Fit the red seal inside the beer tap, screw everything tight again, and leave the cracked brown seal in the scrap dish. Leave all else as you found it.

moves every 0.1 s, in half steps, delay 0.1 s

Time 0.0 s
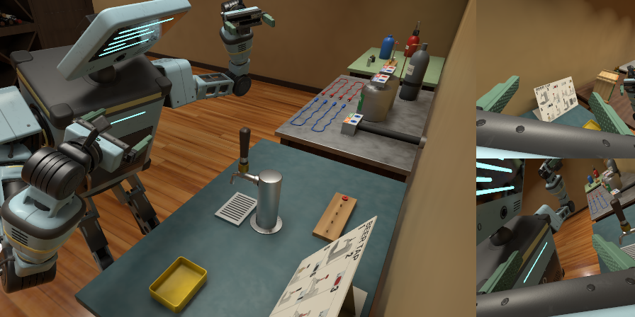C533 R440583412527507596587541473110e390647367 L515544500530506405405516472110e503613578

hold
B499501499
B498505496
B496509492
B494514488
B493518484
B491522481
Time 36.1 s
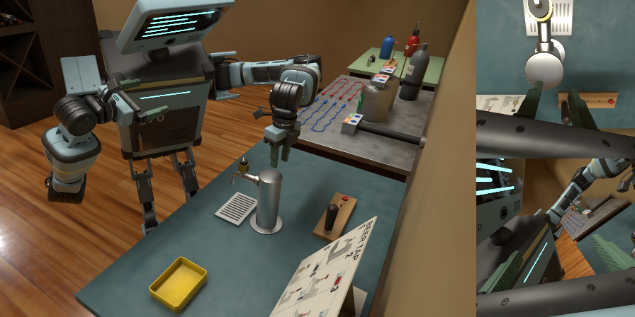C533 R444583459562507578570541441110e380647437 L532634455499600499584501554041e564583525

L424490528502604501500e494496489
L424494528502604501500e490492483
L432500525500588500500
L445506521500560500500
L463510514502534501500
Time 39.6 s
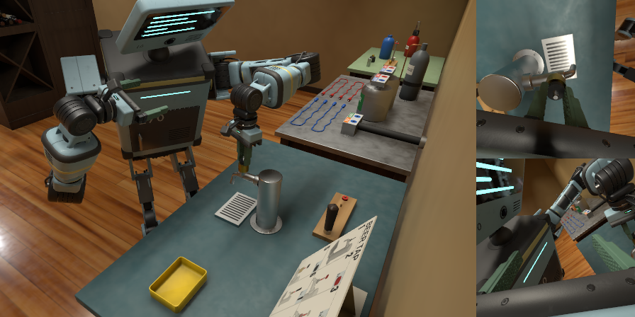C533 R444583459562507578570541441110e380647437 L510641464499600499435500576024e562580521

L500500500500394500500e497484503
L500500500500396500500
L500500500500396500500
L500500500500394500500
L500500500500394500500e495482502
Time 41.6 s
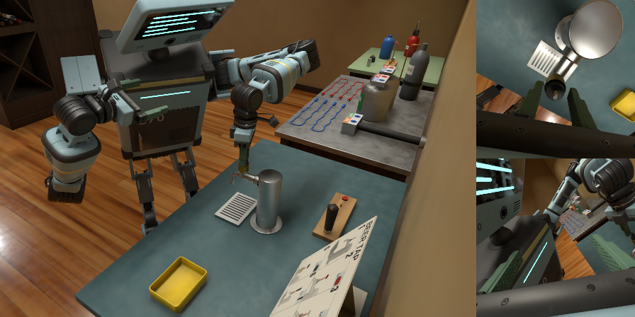C533 R444583459562507578570541441110e380647437 L509641464499600499460499408040e560573522

L500500500500608500500e504512500
L500500500500610500500
L500500500500608500500
L500500500500608500500e504512500
L500500500500608500500
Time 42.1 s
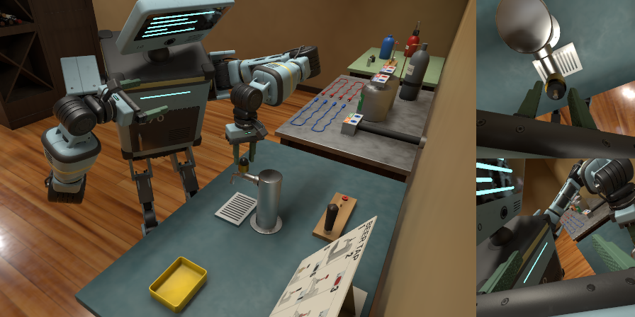C533 R444583459562507578570541441110e380647437 L510641464499600500403499477040e561576522

L500500500498608499500
L500500500500610500500e504512500
L500502500500608500500
L501500498500608500500e503510499
L500502500500608500500
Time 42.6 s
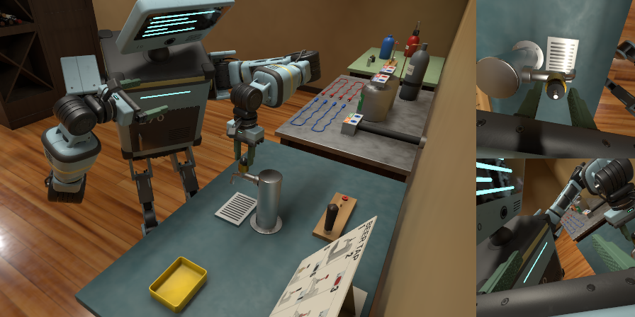C533 R444583459562507578570540441110e380647437 L510641464499600499430500571040e562580521

L498498499500606500500
L500500500500608500500e501508498
L500500500500608500500
L500500500500608500500
L500500500500608500500e501508498
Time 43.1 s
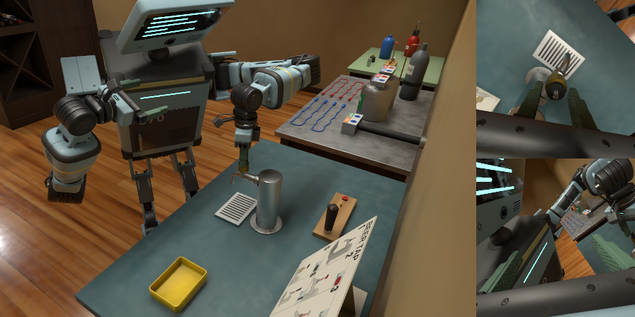C533 R444583459562507578570541441110e380647437 L509641464499600499534501594040e562584521

L500500500500608500500
L500500500500608500500
L502502501500602500472e502508501
L500500500500564500500
L500498500500524500500
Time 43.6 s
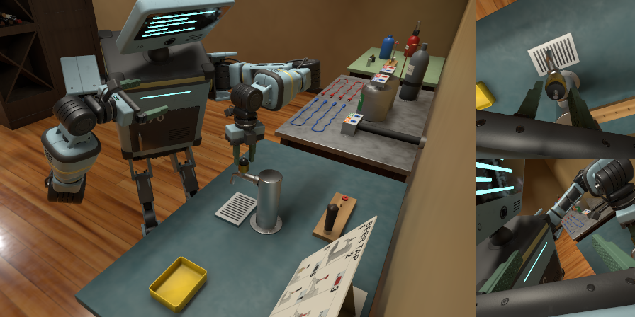C533 R444583459562507578570541441110e380647437 L510641464499600499595502531036e563586521

hold
hold
hold
hold
L500498500500454500500
L500498500500408500500
